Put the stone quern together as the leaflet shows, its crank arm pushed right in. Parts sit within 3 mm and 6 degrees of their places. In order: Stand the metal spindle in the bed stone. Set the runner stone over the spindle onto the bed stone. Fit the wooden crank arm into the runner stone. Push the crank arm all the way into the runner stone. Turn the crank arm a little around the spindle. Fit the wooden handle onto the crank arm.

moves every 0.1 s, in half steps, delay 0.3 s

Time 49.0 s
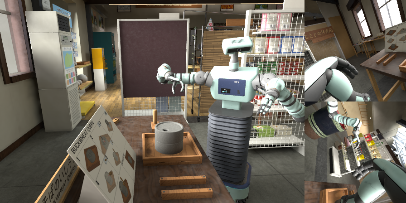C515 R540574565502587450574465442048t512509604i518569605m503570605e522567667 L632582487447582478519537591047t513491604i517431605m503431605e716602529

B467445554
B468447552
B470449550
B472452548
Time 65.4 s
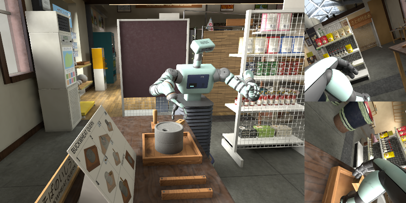C515 R536605524482594471586500448049t512509605i518570605m508571605e504580615 L656582563467582453468537587047t513491604i517431605m503431605e703602646

Rm493496501
Rm493495500
R487498495m493493500
R485498494m493493500
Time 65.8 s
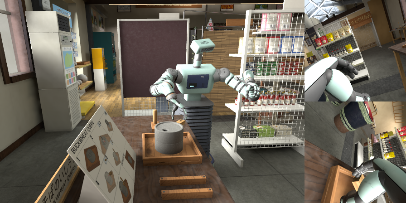C515 R535605524483594471586500449050t512509605i518570605m508573605e505580614 L656582563467582453468537587047t513491604i517431605m503431605e703602646

R485498494m493493500
R485498494m493494499
hold
Rm493498500
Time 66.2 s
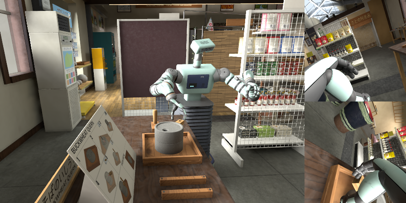C515 R535605523482594471586501449048t512509605i518570605m506570606e504580614 L656582563467582453468537587047t513491604i517431605m503431605e703602646

hold
Rm494501501
Rm494502501
R484500491498504499500m494504501
